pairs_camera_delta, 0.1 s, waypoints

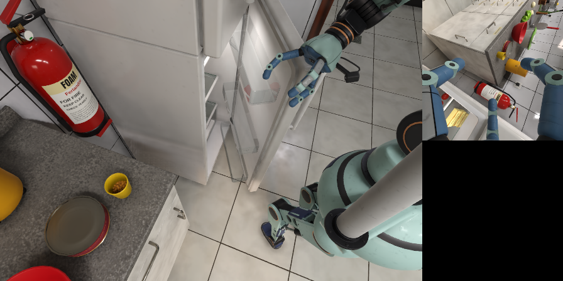R 180 -125 561, -69 70 20, -61 -42 -67, 100, tips 0 -58 146, 50 29 147, -50 29 146. Camera 1510, 0 -52 -86

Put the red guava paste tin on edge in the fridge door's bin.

position x=-78 y=+18 z=+4 rotation rx=-7.7 ry=+6.8 rz=+7.9 grip=-1 thumb thumb_x=+0 thumb_y=+0 thumb_z=+0 index index_x=+0 index_y=+0 index_z=+0 middle middle_x=+0 middle_y=+0 middle_z=+0
